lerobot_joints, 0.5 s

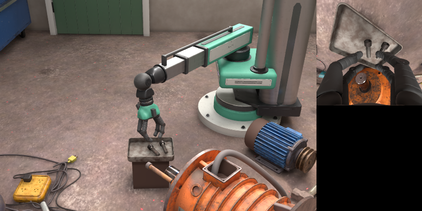R joints -50 112 112 15 -87 -169, 460 589 242, -17 21 -96, -78 -63 0, 29, tips 19 -22 146, 18 23 146, -18 22 147, -18 -23 146. Torso joints 149. Camera 349 1907 1184, 6 -86 -51, -100 -6 -1
{"j1.pos": -50.0, "j2.pos": 111.5, "j3.pos": 111.5, "j4.pos": 15.3, "j5.pos": -87.3, "j6.pos": -169.4, "grip.pos": 23, "thumb_x.pos": 18.5, "thumb_y.pos": -22.1, "thumb_z.pos": 146.5, "index_x.pos": 18.4, "index_y.pos": 22.9, "index_z.pos": 146.3, "middle_x.pos": -18.4, "middle_y.pos": 22.5, "middle_z.pos": 146.6, "ring_x.pos": -18.4, "ring_y.pos": -23.2, "ring_z.pos": 146.3, "t1.pos": 149.2}

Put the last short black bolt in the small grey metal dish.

{"j1.pos": -50.2, "j2.pos": 111.5, "j3.pos": 111.5, "j4.pos": 14.4, "j5.pos": -87.3, "j6.pos": -169.1, "grip.pos": 23, "thumb_x.pos": 18.5, "thumb_y.pos": -22.1, "thumb_z.pos": 145.9, "index_x.pos": 18.4, "index_y.pos": 22.8, "index_z.pos": 146.2, "middle_x.pos": -18.4, "middle_y.pos": 22.4, "middle_z.pos": 146.6, "ring_x.pos": -18.4, "ring_y.pos": -23.2, "ring_z.pos": 146.3, "t1.pos": 207.2}
